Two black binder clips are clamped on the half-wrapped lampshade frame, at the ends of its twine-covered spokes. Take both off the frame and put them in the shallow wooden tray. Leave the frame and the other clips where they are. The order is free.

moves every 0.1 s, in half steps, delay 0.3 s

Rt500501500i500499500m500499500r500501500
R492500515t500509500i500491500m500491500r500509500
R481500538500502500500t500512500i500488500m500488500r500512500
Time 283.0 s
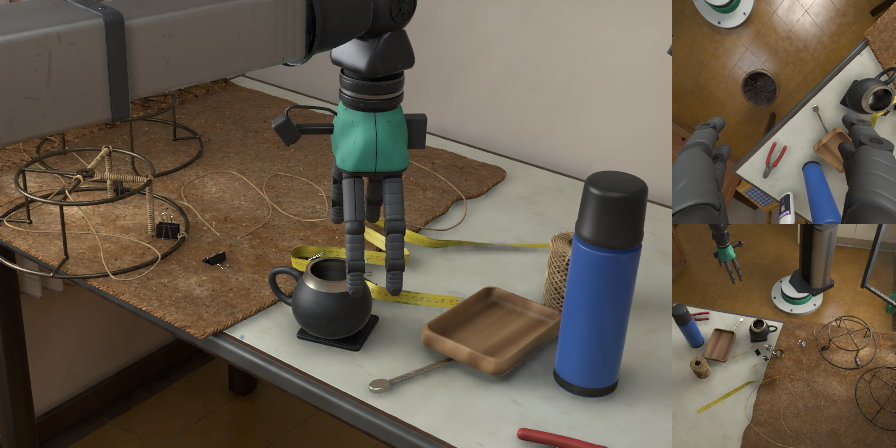C527 R508623480500600500489500599126t518426647i518574647m482574647r482426647e489562464

R467500562500504500500t500511500i500489500m500489500r500511500
R457500581500506500500t500508499i500490499m500490499r500510499
R451500590500506500500t500506500i500489500m500489500r500511500
R451500592500506500500t500505500i500489500m500489500r500511500
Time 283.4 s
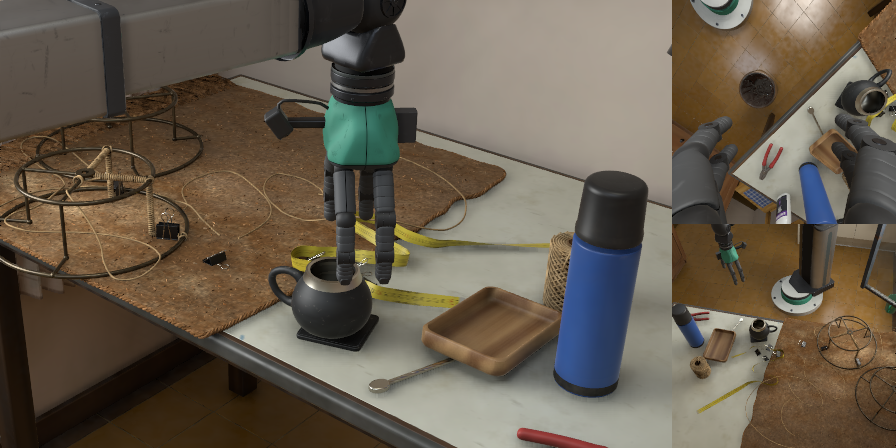C527 R505623486500600500490500600111t518436647i518564647m482564647r482436647e487562467

R451500592500506500500t500506500i500488500m500488500r500512500
R451500592502506500500t500507500i500489500m500489500r500511500
R451500592502506500500t500508500i500489500m500489500r500511500
R451500592500506500500t500508500i500488500m500488500r500512500
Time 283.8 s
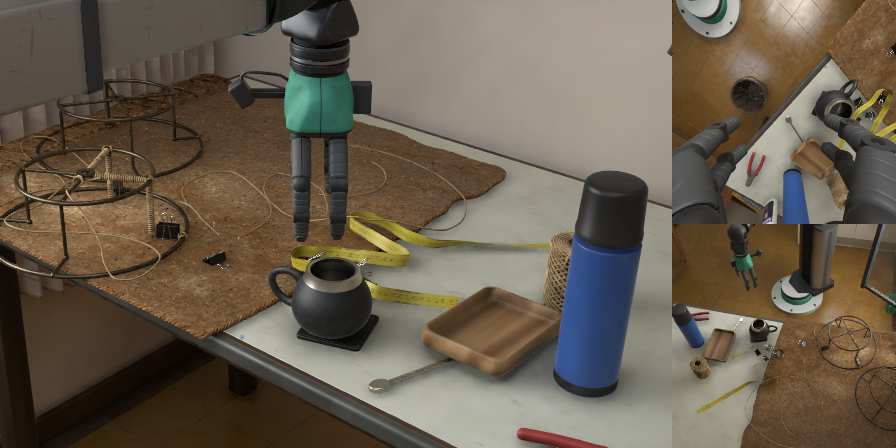C527 R494623505500600499495501600091t518444647i518551647m482551647r482449647e479562484

R451500592500506500500t500509500i500488500m500488500r500512500
R451500590t500509500i500490500m500490500r500510500
R451500590502504502500t500509500i500495500m500495500r500505500
R451500592502506502500t500512500i500496500m500496500r500504500
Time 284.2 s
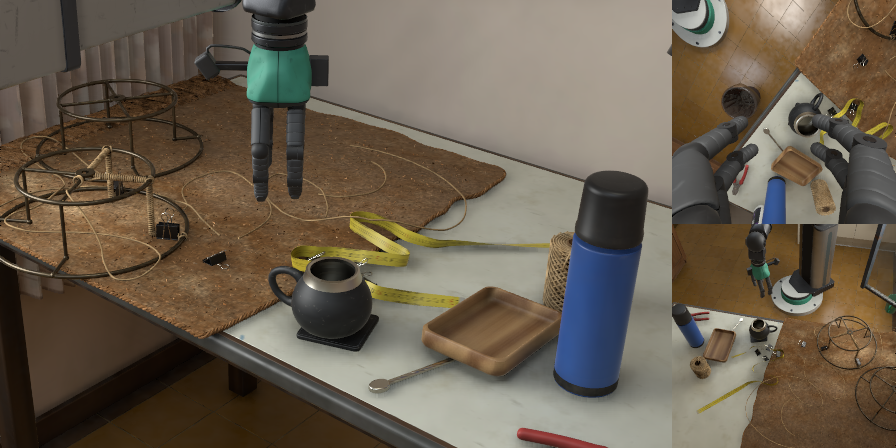C527 R484623526501600499500501600068t518454647i518538647m482538647r482462647e470562503

R451500592500506500500t500503500i500494499m500494499r500506499
R451500592500506500500t500511498i500480495m500480495r500520495
R451500592502506500500t500502500i500498500m500498500r500502500
R451500590502506500500t500512498i500490497m500490497r500510497
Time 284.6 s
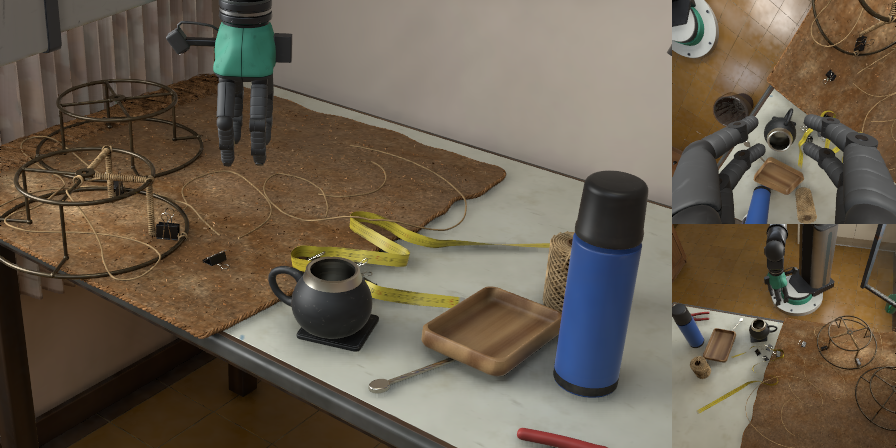C527 R473623546500600500504500600048t518466647i518530647m482530647r482470647e461562522

R451500590500506500500t500500501i500510502m500510502r500490502
R451500592500506500500
R451500592500506500500
R451500590500506500500
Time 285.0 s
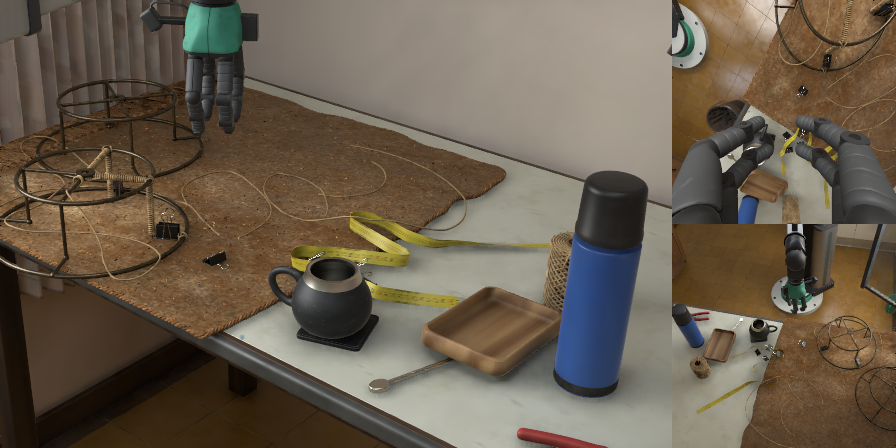C527 R462623566500600500508500600029t518474646i518520645m482520645r482480645e452562541

R457500579502504500500
R468500558502502500500
R484500532
R494500511
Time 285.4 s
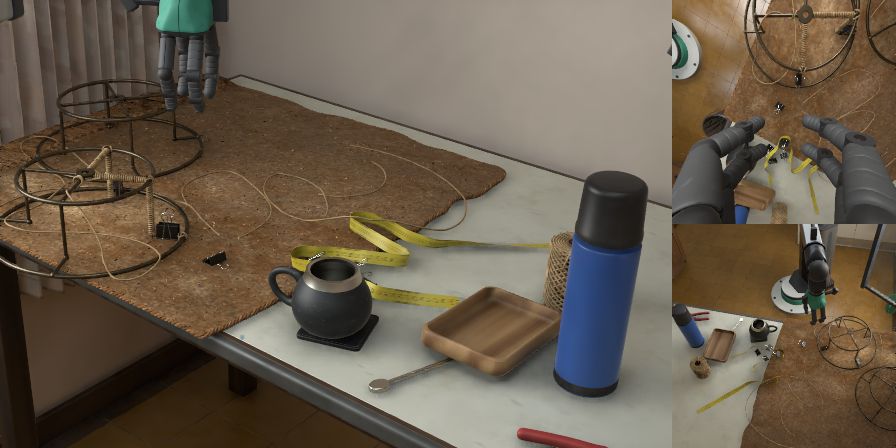C527 R451623586500600499513501599041t518471647i518528646m482528646r482472646e443562561

hold
hold
R498500502
R488500513500502500500
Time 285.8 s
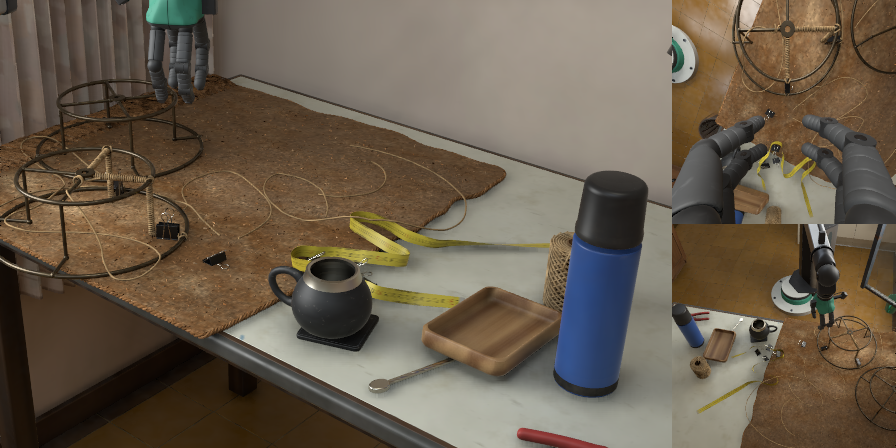C527 R448623592500600500513500599041t518471647i518528646m482528646r482472646e439562569

R481500522
R486500516
R495500505
hold
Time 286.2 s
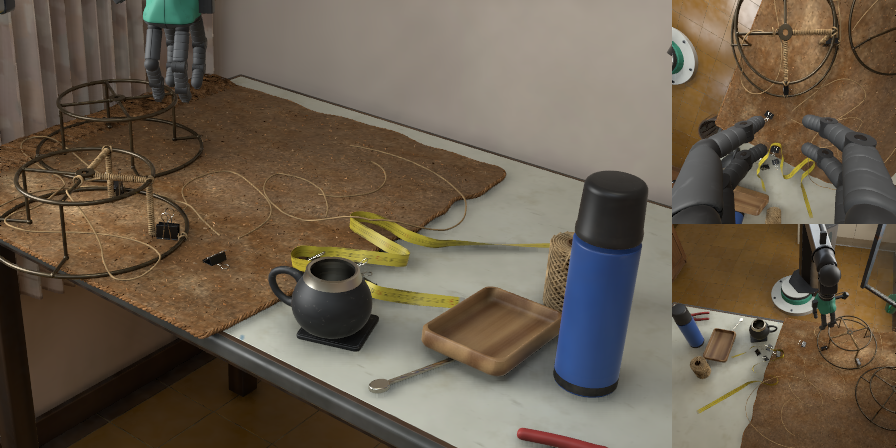C527 R446623594500600500514500599041t518471647i518528646m482528646r482472646e438562570

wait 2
R502506500
R500516500e502516500
R500528500e502526500
R500538500e502536500
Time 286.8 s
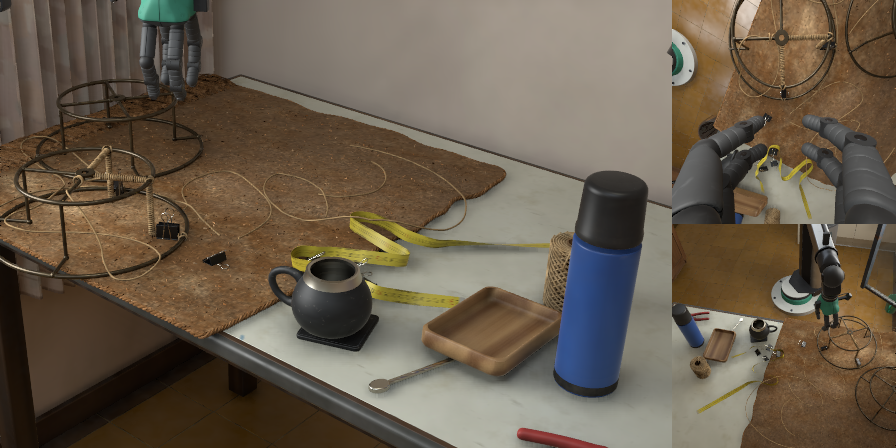C527 R445623595500600500514500599041t518471647i518528646m482528646r482472646e437562572

R500546500e502542500
R500554500e502544500
R500556500e502544500
R500558500e502544500
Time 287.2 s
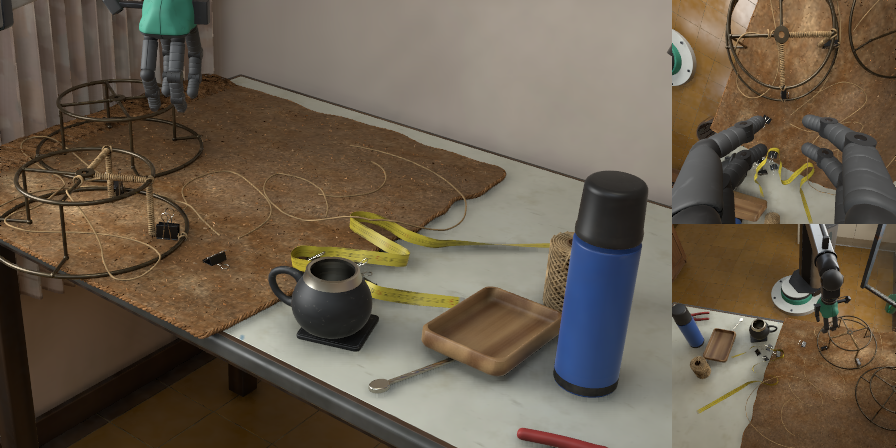C527 R445629595500600500514500599041t518471647i518528646m482528646r482472646e437567572

R500556500e502544500
R500558500e502544500
R500556500e502544500
R500556500e502544500
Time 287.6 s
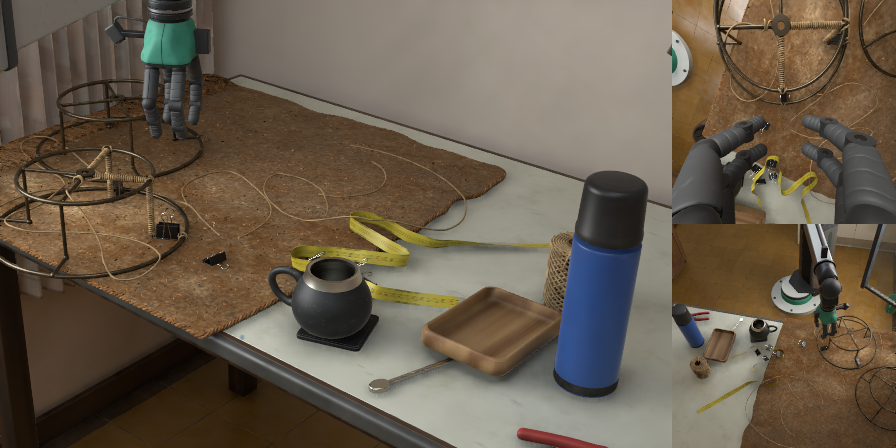C527 R445639595500600500514500599041t518471647i518528646m482528646r482472646e437577572

R500558500e502544500
R500556500e502544500
R500558500e502544500
R500558500e502544500
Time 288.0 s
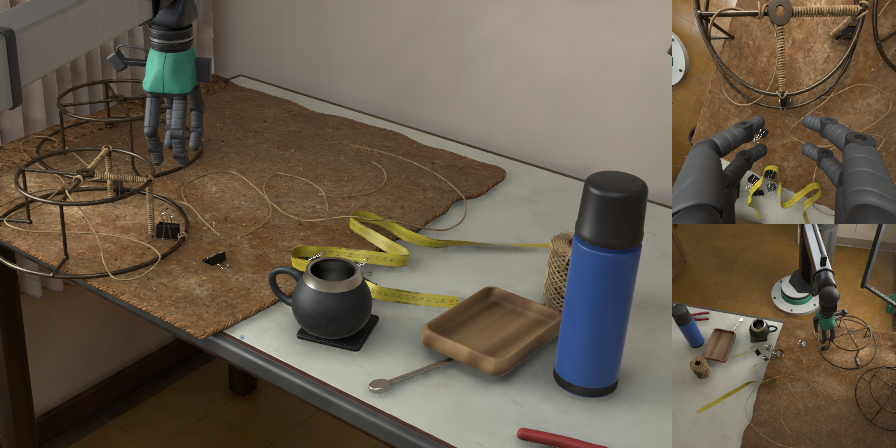C527 R445649595500600500514500599041t518471647i518528646m482528646r482472646e437587572

R500556500e500544500
R500556500e500544500
R500556500e500544500
R500554500e502544500
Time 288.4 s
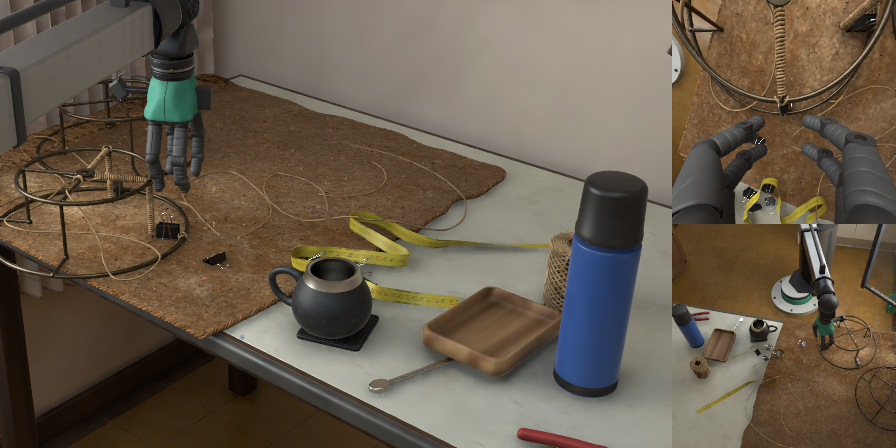C527 R445659595500600500514500599041t518471647i518528646m482528646r482472646e437597572

R500544500e502544500
R500530500e502530500
R500514500e500514502
hold
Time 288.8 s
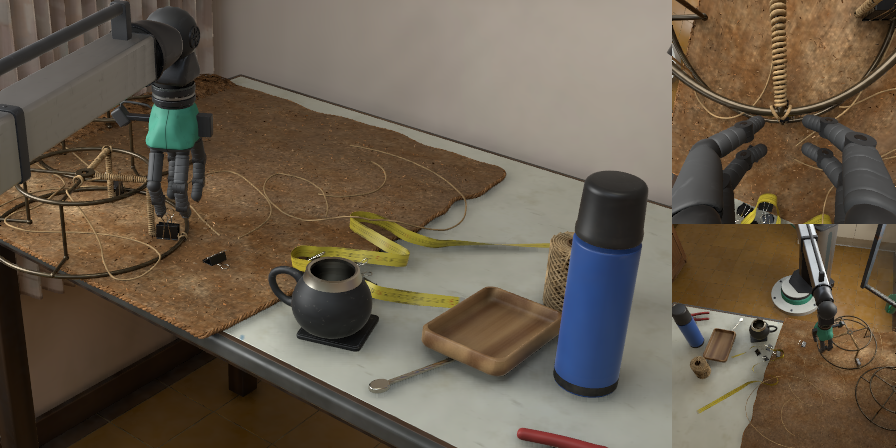C527 R445669595500600500514500599041t518471647i518528646m482528646r482472646e437607572

hold
Rt500502500i500499500m500499500r500501500
Rt500505500i500495500m500495500r500505500
Rt500505500
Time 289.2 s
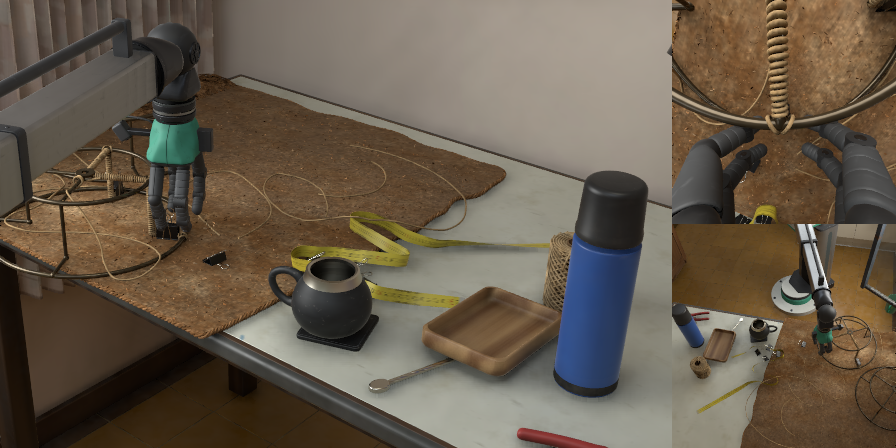C527 R445673595500600500514500599041t518471647i518528646m482528646r482472646e437612572

Rt500505500i500495500m500495500r500505500
Rt500505500i500495500m500495500r500505500
Rt500505500i500495500m500495500r500504500
Rt500505500i500495500m500495500r500504500
Rt500505500i500495500m500495500r500504500
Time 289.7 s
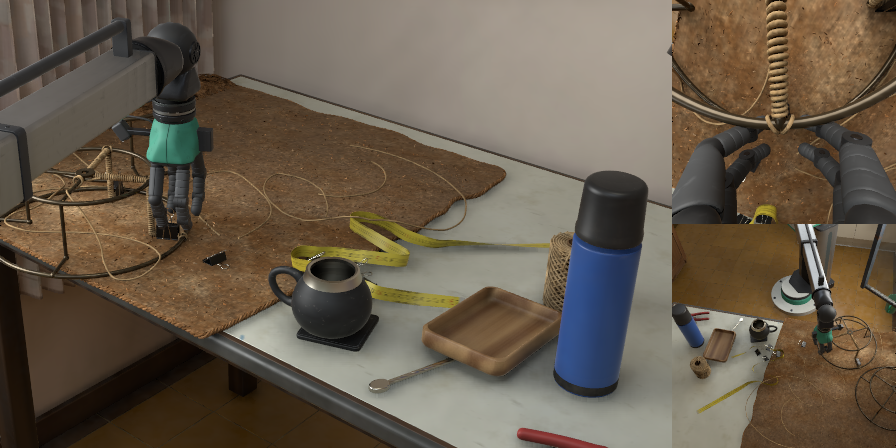C527 R445673595500600500514500599031t518477647i518524646m482524646r482476646e437612572

Rt500505500i500495500m500495500r500504500
Rt500505500i500495500m500495500r500504500
Rt500505500i500501500m500495500r500504500
Rt500501500m500495500r500504500
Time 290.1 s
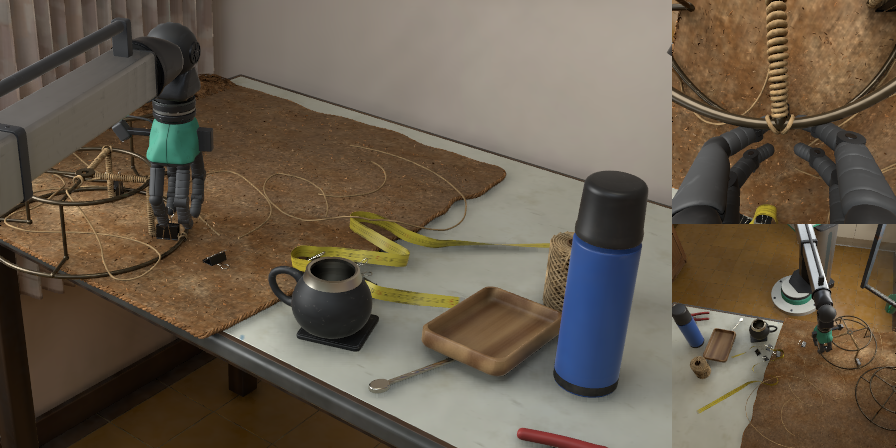C527 R445673595500600500514500599020t518483647i518519647m482518646r482481646e437612572

Rm500495500r500505500
Rm500495500r500505500
Rm500495500r500505500
Rm500495500r500505500
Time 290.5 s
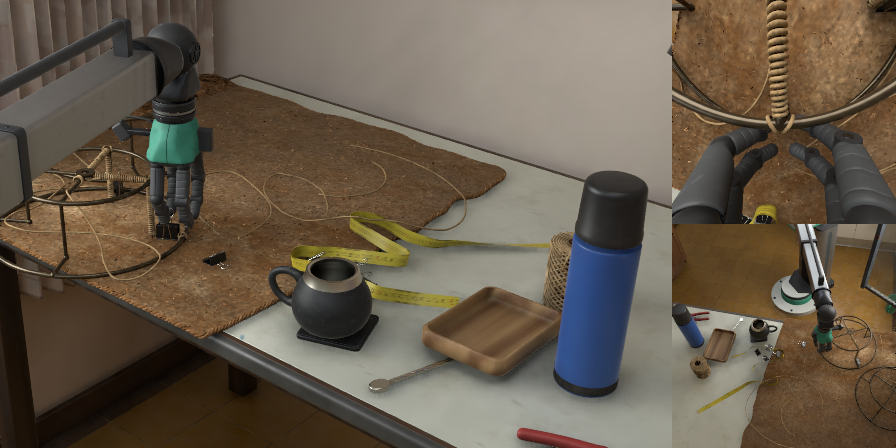C527 R445673595500600500514500599015t518487647i518518647m482513646r482485646e437612572

Rm500495500r500505500
Rm500497500r500505500
Rt500508497i500490497m500491496r500509496
Rt500515493i500478491m500480488r500519489
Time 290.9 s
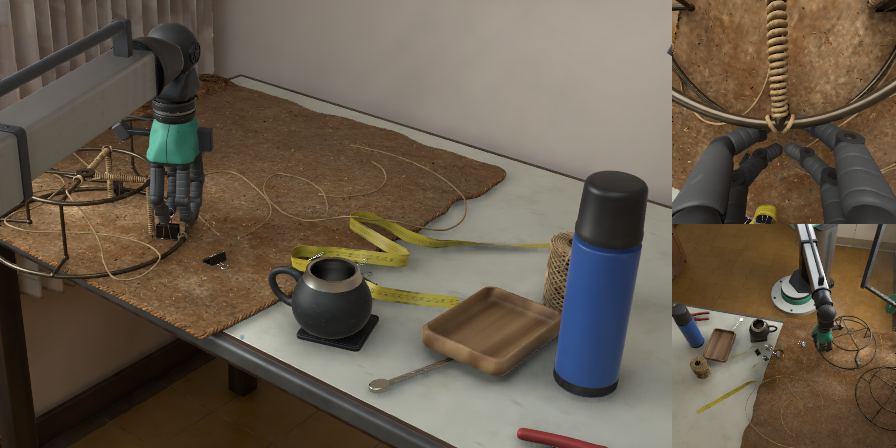C527 R445673595500600500514500599016t518486647i518519647m482507647r482491647e437612572

Rt500514494i500481492m500482489r500517490
Rt500512495i500483493m500481490r500518491
Ri500486494
Rm500482491
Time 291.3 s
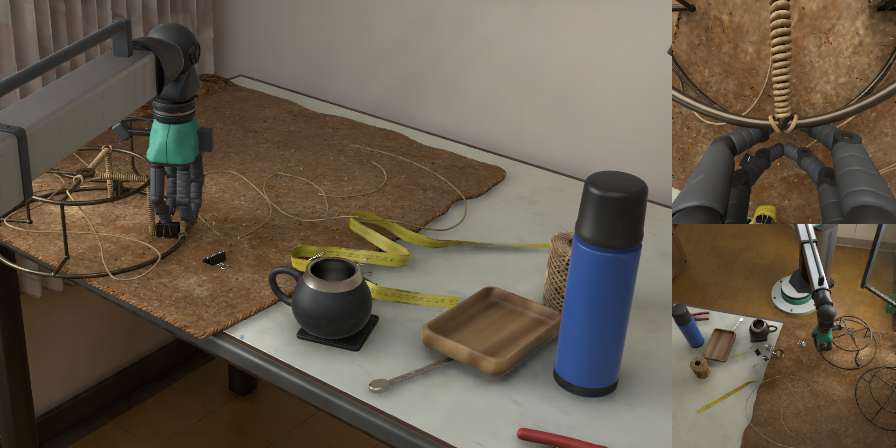C527 R445673595500600500514500599007t518491645i518513645m482505646r482494646e437612572

Ri500485494
hold
R500494500e502494500
R500480500e502480500
R500464500e502466500
